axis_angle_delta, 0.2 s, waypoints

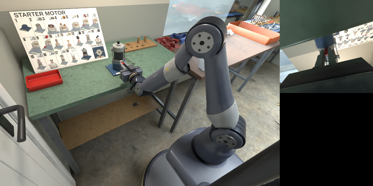R 617 176 916, 100 0 1, 0 100 1, 13. Base. Camera 2 481 1353, 59 -43 -69, -51 -85 9

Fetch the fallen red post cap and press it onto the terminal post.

position: -0.2 0.0 0.0; gripper: 0.8
base: 0.0 0.0 0.0
